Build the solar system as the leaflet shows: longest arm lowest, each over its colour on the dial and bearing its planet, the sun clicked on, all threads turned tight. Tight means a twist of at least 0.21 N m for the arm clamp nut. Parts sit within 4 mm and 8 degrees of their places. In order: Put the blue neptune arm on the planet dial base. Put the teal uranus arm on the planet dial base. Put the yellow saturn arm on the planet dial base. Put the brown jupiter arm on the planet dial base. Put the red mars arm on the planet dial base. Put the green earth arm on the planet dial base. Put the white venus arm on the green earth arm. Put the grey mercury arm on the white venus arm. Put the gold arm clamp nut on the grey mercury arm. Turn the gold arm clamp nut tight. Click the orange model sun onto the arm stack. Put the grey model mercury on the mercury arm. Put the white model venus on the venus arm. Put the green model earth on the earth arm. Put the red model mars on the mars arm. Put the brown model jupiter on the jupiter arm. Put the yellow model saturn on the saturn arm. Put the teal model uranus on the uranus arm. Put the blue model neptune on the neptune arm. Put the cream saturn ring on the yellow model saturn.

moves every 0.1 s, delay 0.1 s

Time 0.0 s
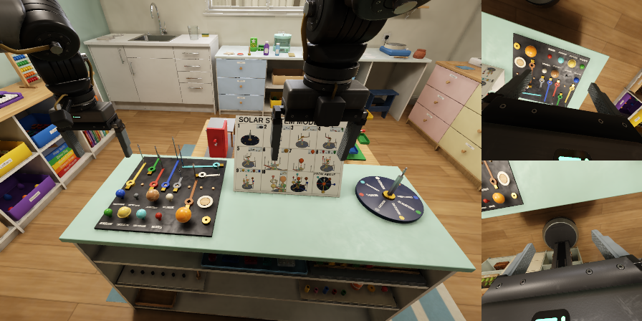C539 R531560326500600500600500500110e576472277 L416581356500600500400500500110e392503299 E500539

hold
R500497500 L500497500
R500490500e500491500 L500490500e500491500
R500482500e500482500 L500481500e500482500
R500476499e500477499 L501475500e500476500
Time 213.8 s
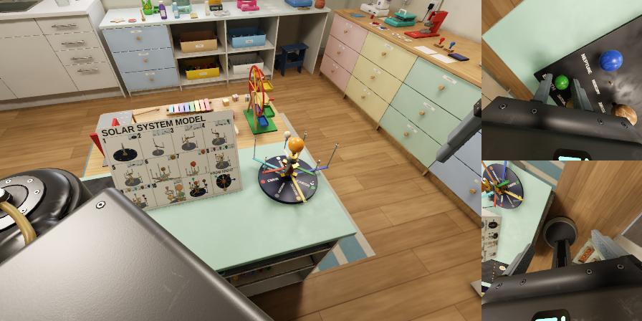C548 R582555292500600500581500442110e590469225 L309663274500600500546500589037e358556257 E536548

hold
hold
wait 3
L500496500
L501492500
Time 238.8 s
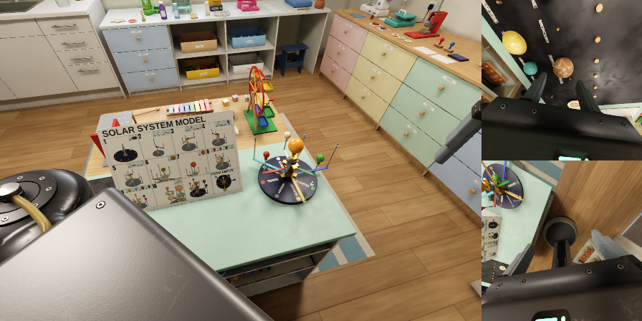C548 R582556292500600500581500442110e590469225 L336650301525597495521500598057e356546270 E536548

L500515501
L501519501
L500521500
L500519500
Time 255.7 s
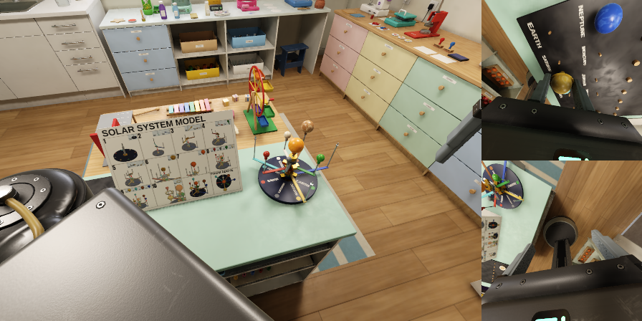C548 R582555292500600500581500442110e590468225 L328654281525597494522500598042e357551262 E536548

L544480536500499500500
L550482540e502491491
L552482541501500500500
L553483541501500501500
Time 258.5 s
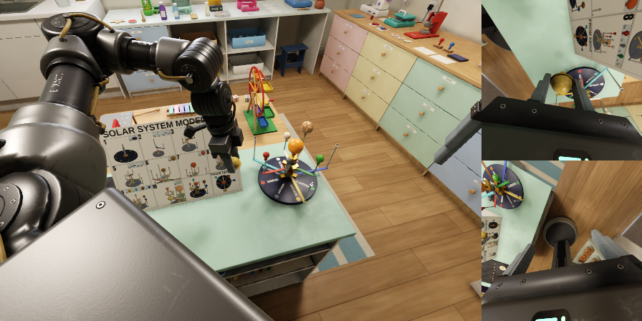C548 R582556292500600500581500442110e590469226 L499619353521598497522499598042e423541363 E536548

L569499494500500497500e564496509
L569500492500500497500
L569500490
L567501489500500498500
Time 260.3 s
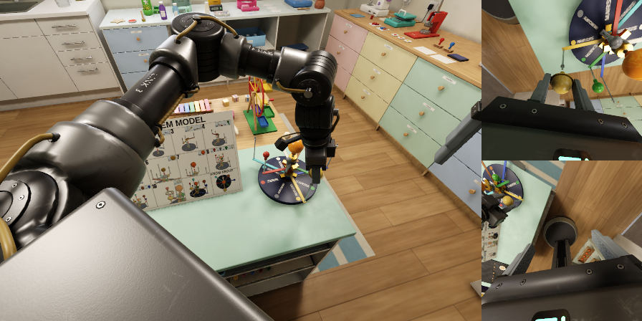C548 R582556292500600500581500442110e590469226 L555622346526597496521499598042e480542362 E536548

L500505500
L500505500
L500505500
L500504500
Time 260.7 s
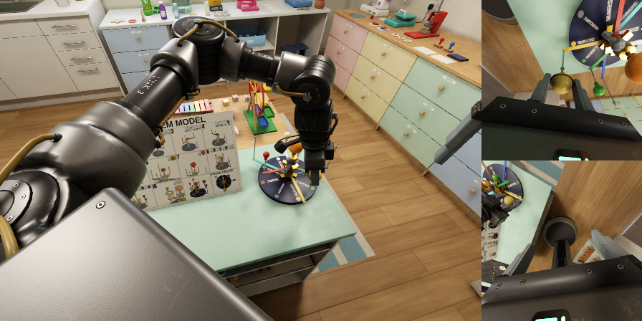C548 R582556292500600500581500442110e590469226 L555624346526597496521499598042e480544363 E536548

L500504499
L500505500
L500506500
L500505500
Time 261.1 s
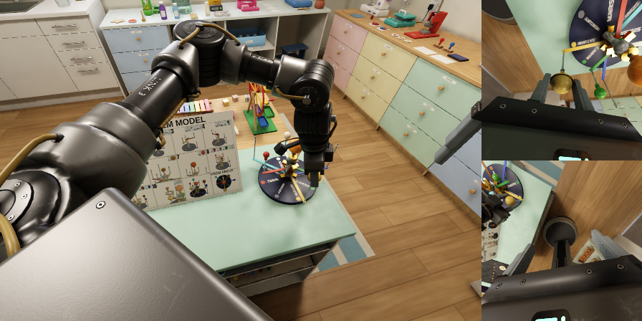C548 R582556292500600500581500442110e590469226 L555626346526597496521499598042e480545363 E536548

L500503500
L500502500
hold
hold
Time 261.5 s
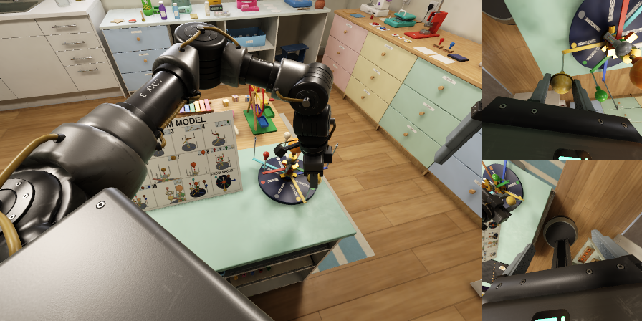C548 R582556292500600500581500442110e590469226 L555628346526597496521499598042e480546363 E536548

L500501500500500500513
hold
hold
hold
L500497500
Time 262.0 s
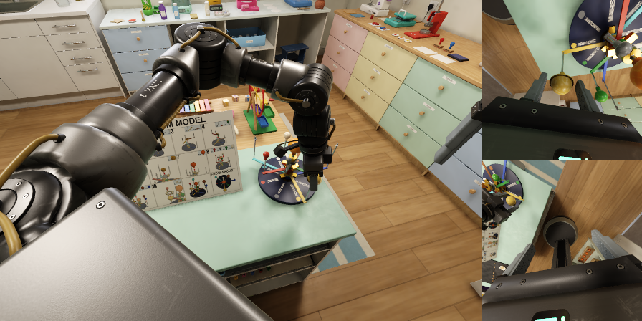C548 R582556292500600500581500442110e590469225 L555628346526597496521499598055e480546363 E536548

L500493500
L496487500
L490481501
L479478504500500500497
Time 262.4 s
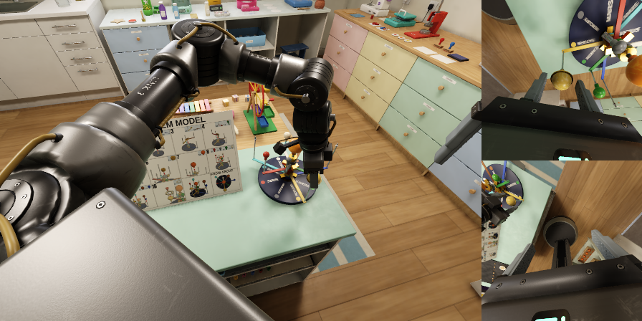C548 R582556292500600500581500442110e590469225 L554624346526597496521499598055e479545363 E536548

L467478507
L452485509500500501500e456488507
L441493510500500502496e445491507
L434498510500500503495
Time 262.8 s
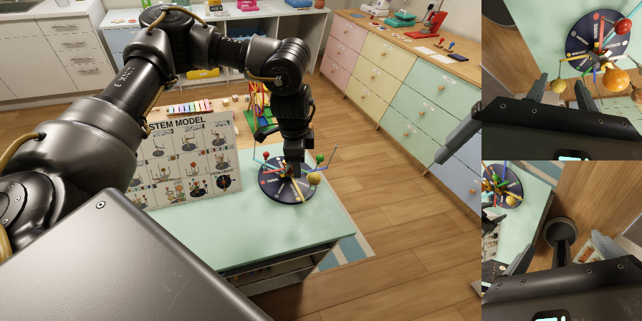C548 R582556292500600500581500442110e590469226 L539617349525597496521498598050e466539365 E536548

L431500509500500503500
L432501507500500503497
L432501506500500504500e439499492
L432504505500500504500e440497487
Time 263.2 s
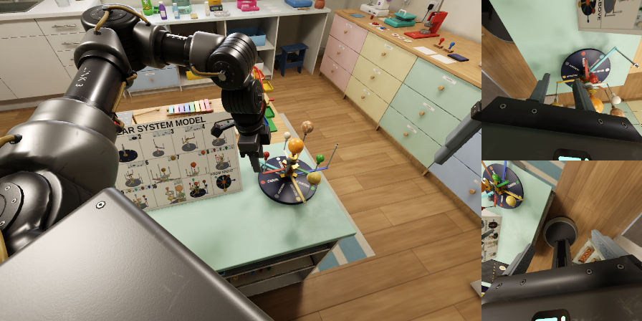C548 R582556292500600500581500442110e590469225 L511617352522597497521498598044e440539366 E536548

L433509502500500504500
L435516500500500503500
L437523499500500503500
L438528497500500503500
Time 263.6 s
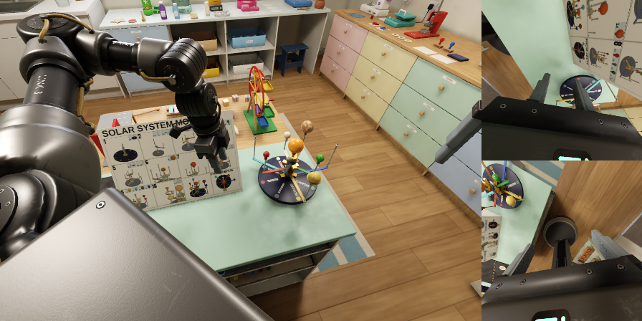C548 R582556292500600500581500442110e590469225 L483621353518598497521499598044e415541359 E536548

L439530495500500503500
L439528492501500503500
L438525490
L437518487
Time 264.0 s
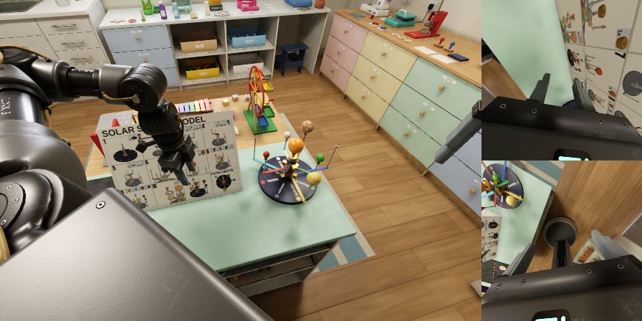C548 R582556292500600500581500442110e590469225 L458633350514599498521499598044e393550347 E536548

L435512484500500501500
L436506481
L436503478e459502435
L437501476500500502500e466488436
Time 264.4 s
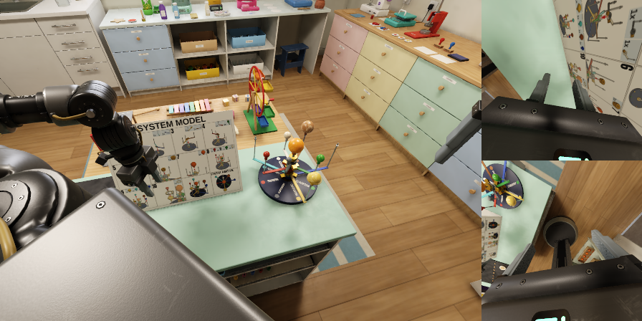C548 R582556292500600500581500442110e590469225 L431638344514599498522499598044e371556323 E536548

L437500473500500503500e474471438
L438499472501500503500e482468440
L438499470501500504500
L441500468501500503500
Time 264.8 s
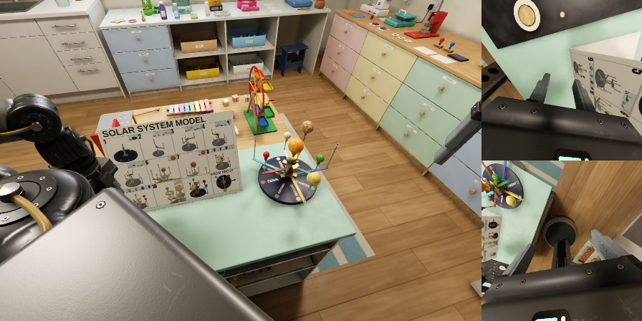C548 R582556292500600500581500442110e590469226 L405638332510599498522499598044e360547297 E536548

L441502464500500503500
L442505462500500503500e498493441
L445507462501500504500e501497444
L446509461e504498448
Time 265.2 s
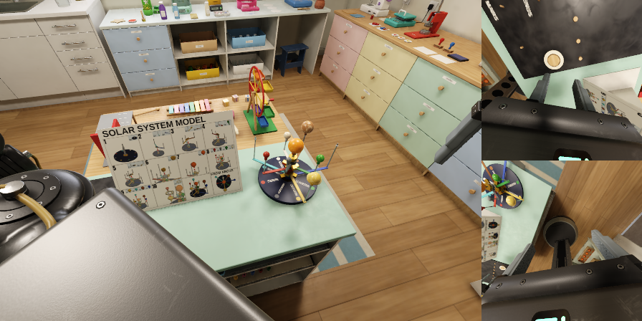C548 R582556292500600500581500442110e590469226 L381639318506600499522500598044e357541272 E536548

L446511459500500503500
L448513458500500503500e507487468
L449513456501500503500e508473484
L451513456501500503500e507469496
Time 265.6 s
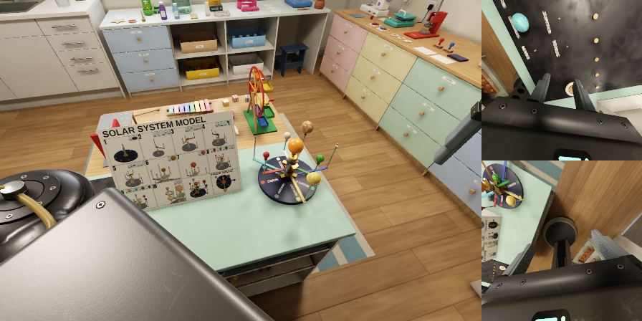C548 R582556292500600500581500442110e590469226 L359645301503600499522500598044e359539254 E536548

L455513459e505477503
L461513465500500502500e502490504
L470512473e500501499
L482511482
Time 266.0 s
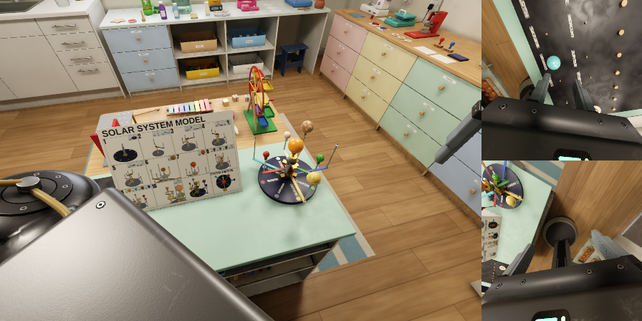C548 R582556292500600500581500442110e590469225 L341650285500600500522500598044e361529253 E536548

L492509491
L498505497
L500502500
hold
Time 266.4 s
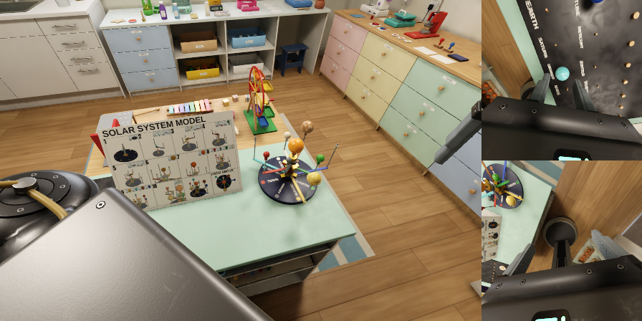C548 R582556292500600500581500442110e590469226 L338653281500600500522500598044e361532252 E536548

hold
hold
L500503500
L500508500
L500513501
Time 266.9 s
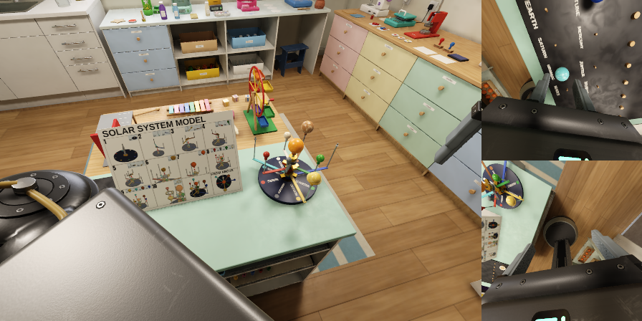C548 R582556292500600500581500442110e590469226 L338654281500600500522500598044e360533252 E536548

L500517501
L500518501
L500516500
L500512499
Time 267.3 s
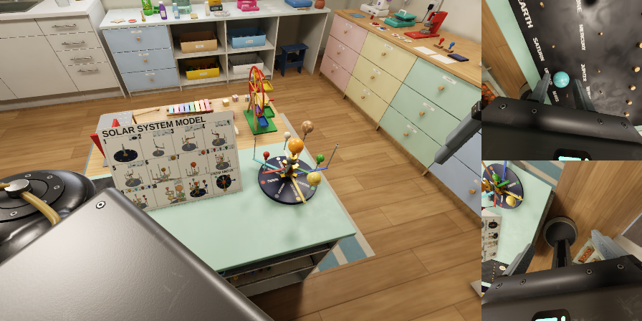C548 R582556292500600500581500442110e590469225 L338661281500600500522500598044e359539253 E536548

L501508499
hold
L500501500
hold
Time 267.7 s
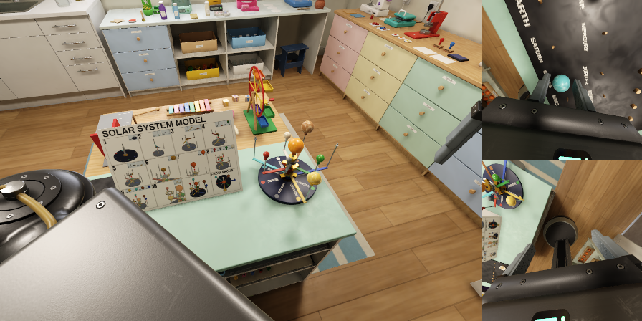C548 R582556292500600500581500442110e590469225 L338664281500600500522500598044e359542254 E536548

L500500500500500500476
hold
hold
hold
hold
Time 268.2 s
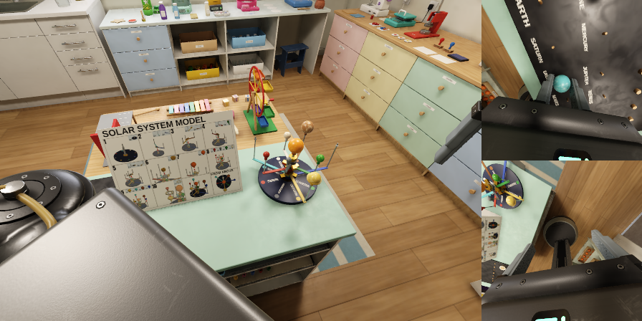C548 R582556292500600500581500442110e590469225 L338664281500600500522500598030e359542254 E536548

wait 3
L500496500
L500492500
L502486501
L505482504
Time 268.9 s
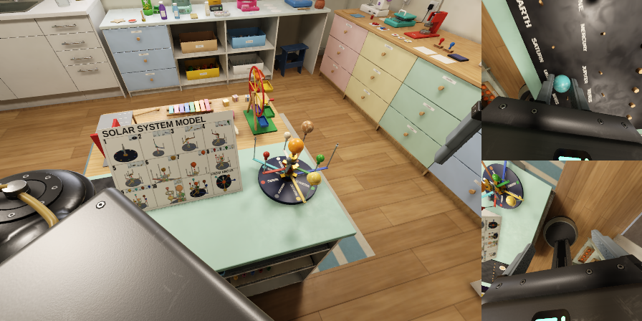C548 R582556292500600500581500442110e590469225 L338662281500600500522500598030e359541254 E536548

L513479510
L522479519
L533482529
L542485536e499491517
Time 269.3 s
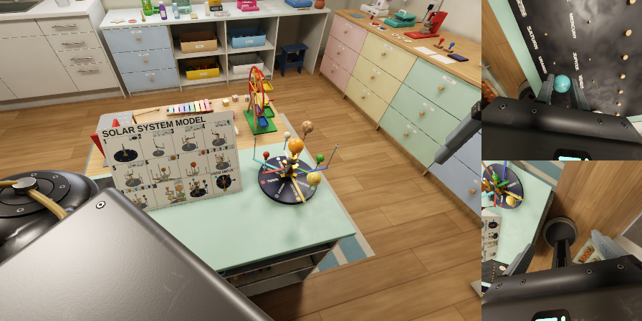C548 R582556292500600500581500442110e590469226 L344653287499600500522500598030e360533255 E536548

L548487540
L551487542
L553488540
L555488540
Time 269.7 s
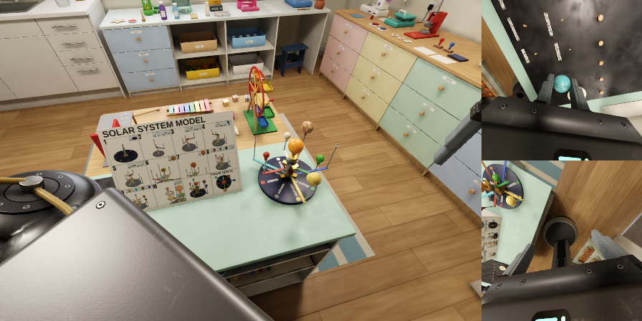C548 R582556292500600500581500442110e590469226 L364648304499600500522500598030e359530264 E536548

L555490538e499504541
L556492538501500499500
L557494536
L558497534
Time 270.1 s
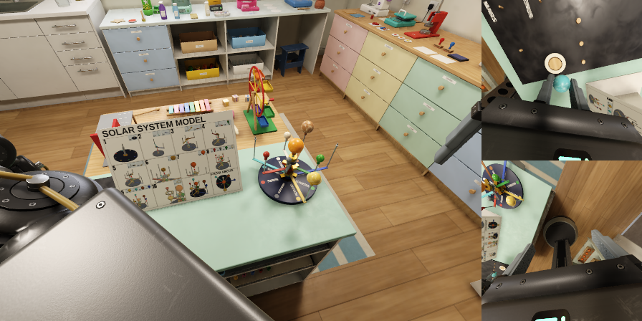C548 R582556292500600500581500442110e590469226 L387644320500600501522499598030e359530282 E536548

L560499533
L561500531
L561500529
L562500527
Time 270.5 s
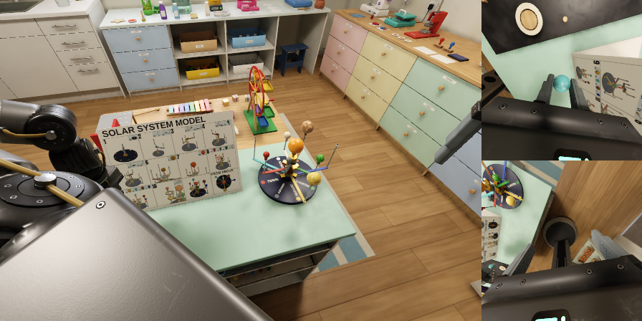C548 R582556292500600500581500442110e590469225 L412643333500600501522499598030e364538308 E536548

L563500524
L562499521
L555497518
L545496514e539520539
